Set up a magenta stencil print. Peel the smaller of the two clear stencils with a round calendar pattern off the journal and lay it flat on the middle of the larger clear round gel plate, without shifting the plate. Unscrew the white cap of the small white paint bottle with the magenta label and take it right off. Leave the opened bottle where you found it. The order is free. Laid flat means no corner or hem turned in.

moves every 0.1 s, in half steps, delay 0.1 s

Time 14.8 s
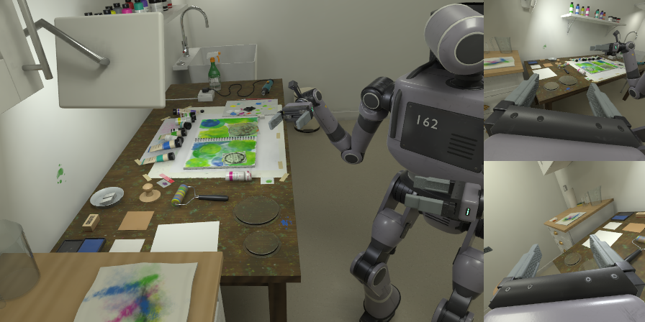C530 R524622517446506416418521554094e596677563 L589625424416506554555512583094e684673405

hold
E510496
E534487
E563477
E582470
E578471
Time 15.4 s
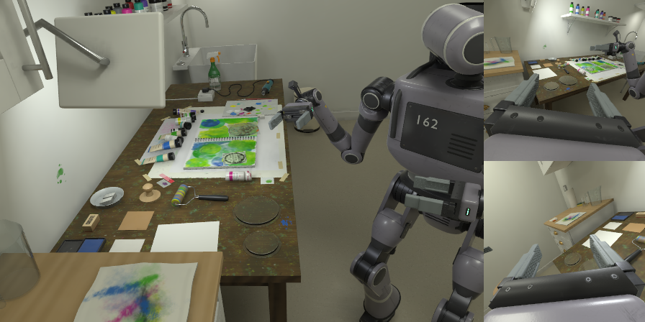C530 R524622517446506416418521554094e596677563 L589625424416506554555512583094e684673405

E554480
hold
hold
hold
hold
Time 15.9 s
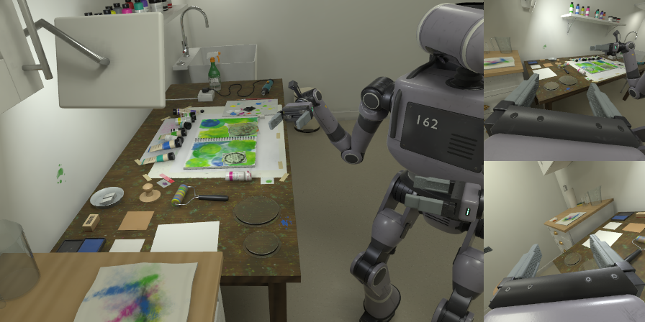C530 R524622517446506416418521554094e596677563 L589625424416506554555512583094e684673405

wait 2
R489514518505506497500
R475530538510514491500
R462546559514520486500
R452558571517524483496
R448564581519526483500
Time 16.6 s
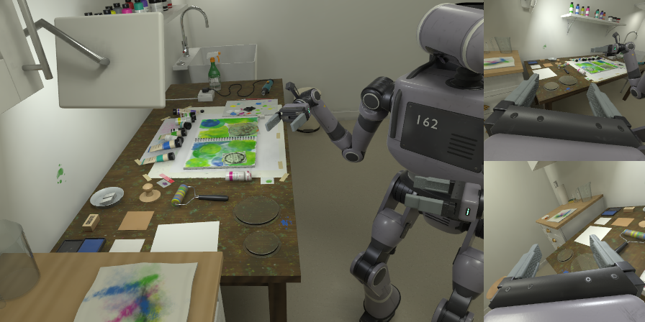C530 R520627524440514421425522562094e598676566 L589625424416506554555512583094e684673405

R447564585519528483495
R447564585519528481500
R449564585519530481500
R450564583521528481500
R449564585521528481497e487486520
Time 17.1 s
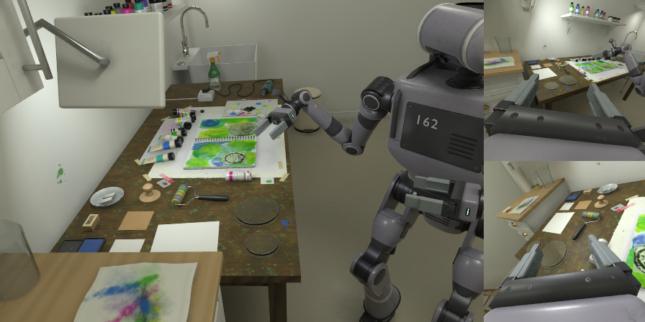C530 R506644546427537442446521582089e599673573 L589625424416506554555512583094e684673405

R451564585519528481500e483488517
R454562584519530481500e481486517
R452562583521530481500e479484519
R451562585521528481497e475482518
R456560582519526483500e471484515
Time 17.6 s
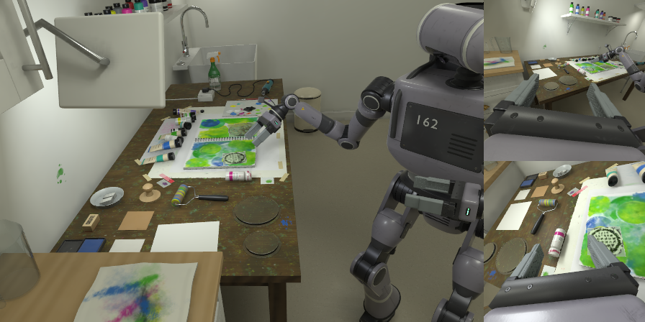C530 R491662571424560474475511596083e593668579 L589625424416506554555512583094e684673405

R459556578517526485500
R467544561514522486500
R476530545512516490500
R488514522
hold
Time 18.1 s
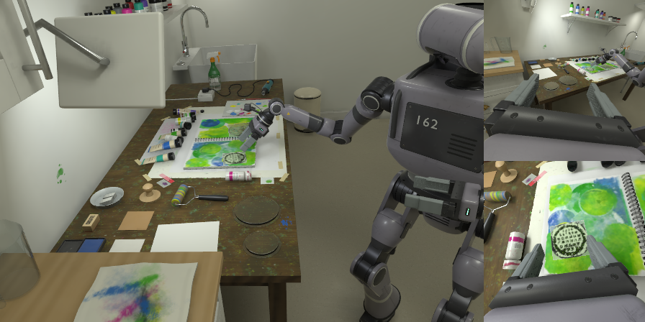C530 R483674587430571496494500600083e588664582 L589625424416506554555512583094e684673405

hold
hold
R484510499
R466520498500498500500
R454530496
